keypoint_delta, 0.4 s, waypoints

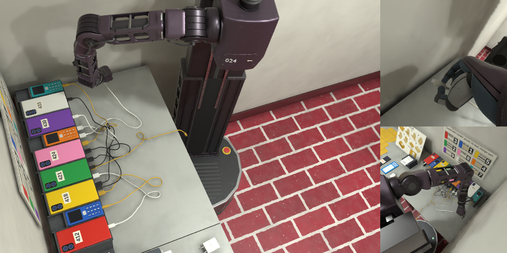R -203 1380 1071, -29 91 31, 73 0 68, 2, tips 15 28 90, 15 48 92, 6 37 53, -9 36 47, -18 35 43. Base. Camera 1450, 11 84 53, 99 -12 0

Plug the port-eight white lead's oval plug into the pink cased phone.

R518471504492500485480500483t501505498i501494497m500500500r500500500l500500500 B500500500
